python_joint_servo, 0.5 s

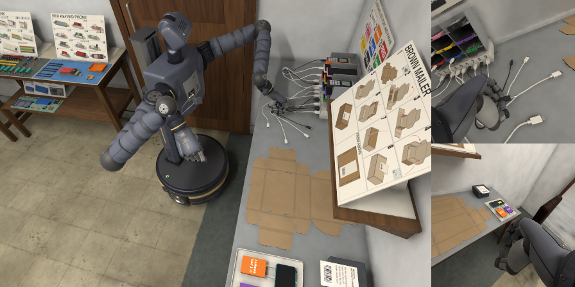R joints 82 85 -37 124 -101 104 -98, 419 -399 1040, 24 24 -94, 71 -70 0, 13, tips 17 28 106, 17 67 108, 6 43 74, -10 40 66, -22 39 60. L joints 110 41 -117 120 -125 70 -59, 541 142 815, 11 -23 -97, -89 -46 1, 0, tips 17 -37 105, 19 -55 107, 6 -45 63, -10 -42 56, -22 -42 51. Torso joints 520. Base. Camera 768 -862 1804, -34 54 -77, 88 46 -6
right.servo_j([1.424, 1.492, -0.649, 2.169, -1.759, 1.814, -1.712])
right.gripper.move(0.013)
right.move_thumb(0.017, 0.028, 0.106)
right.move_index(0.017, 0.067, 0.108)
right.move_middle(0.006, 0.043, 0.074)
right.move_ring(-0.010, 0.040, 0.066)
right.move_little(-0.022, 0.039, 0.060)
left.servo_j([1.916, 0.717, -2.044, 2.086, -2.183, 1.227, -1.036])
left.gripper.move(0.000)
left.move_thumb(0.017, -0.037, 0.105)
left.move_index(0.019, -0.055, 0.107)
left.move_middle(0.006, -0.045, 0.063)
left.move_ring(-0.010, -0.042, 0.056)
left.move_little(-0.022, -0.042, 0.051)
torso.move(0.520)
base.move(0.000, 0.000, 0.000)

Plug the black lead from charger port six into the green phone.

right.move_thumb(0.017, 0.027, 0.106)
right.move_index(0.017, 0.068, 0.107)
right.move_little(-0.021, 0.039, 0.060)
left.servo_j([1.956, 0.704, -2.008, 2.093, -2.114, 1.349, -0.934])
left.move_thumb(0.020, -0.053, 0.095)
left.move_index(0.023, -0.038, 0.096)
left.move_little(-0.021, -0.041, 0.052)
